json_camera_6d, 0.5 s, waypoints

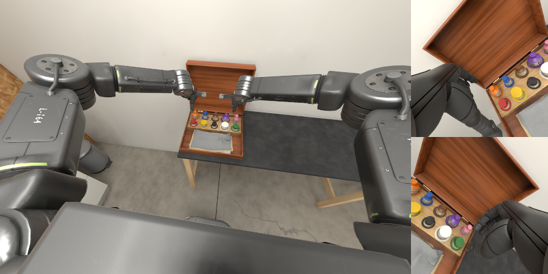R 137 -140 659, 0 57 82, 15 -81 56, 22, tips 13 22 104, 18 56 105, 3 57 105, -11 57 103, -23 59 92. L -57 -164 675, 0 57 82, -14 81 -57, 60, tips 12 11 103, 13 -87 104, 5 -37 62, -8 -33 56, -18 -32 51. Base. Head 8 55. Camera 1573, 0 -57 -82
{"right": {"position": [0.137, -0.140, 0.659], "rotation": [-0.989, -0.121, 0.083, 0.147, -0.812, 0.565], "gripper": 0.022, "thumb": [0.013, 0.022, 0.104], "index": [0.018, 0.056, 0.105], "middle": [0.003, 0.057, 0.105], "ring": [-0.011, 0.057, 0.103], "little": [-0.023, 0.059, 0.092]}, "left": {"position": [-0.057, -0.164, 0.675], "rotation": [0.990, 0.117, -0.081, -0.142, 0.813, -0.565], "gripper": 0.060, "thumb": [0.012, 0.011, 0.103], "index": [0.013, -0.087, 0.104], "middle": [0.005, -0.037, 0.062], "ring": [-0.008, -0.033, 0.056], "little": [-0.018, -0.032, 0.051]}, "base": [0.000, 0.000, 0.000], "head": [0.141, 0.961]}

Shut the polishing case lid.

{"right": {"position": [0.138, -0.143, 0.656], "rotation": [-0.989, -0.121, 0.083, 0.147, -0.812, 0.564], "gripper": 0.013, "thumb": [0.013, 0.027, 0.104], "index": [0.018, 0.052, 0.105], "middle": [0.003, 0.052, 0.105], "ring": [-0.011, 0.051, 0.103], "little": [-0.023, 0.054, 0.092]}, "left": {"position": [-0.055, -0.165, 0.672], "rotation": [0.983, 0.153, -0.098, -0.181, 0.814, -0.552], "gripper": 0.047, "thumb": [0.013, -0.002, 0.104], "index": [0.013, -0.079, 0.105], "middle": [0.005, -0.036, 0.063], "ring": [-0.008, -0.033, 0.056], "little": [-0.017, -0.032, 0.050]}, "base": [0.000, 0.000, 0.000], "head": [0.140, 0.960]}
